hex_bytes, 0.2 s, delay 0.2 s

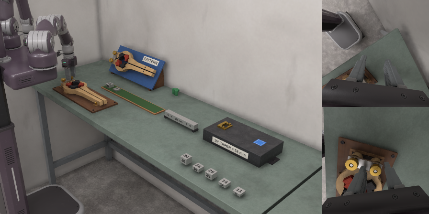R -553 892 2239, 1 100 0, 36 0 93, 44. L -779 772 2259, 0 100 -1, 4 1 100, 44. Base. Camera 961, 0 44 90, 100 0 0

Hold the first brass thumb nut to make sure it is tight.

7F67EC6C8800800800894800800800800800800891800800800
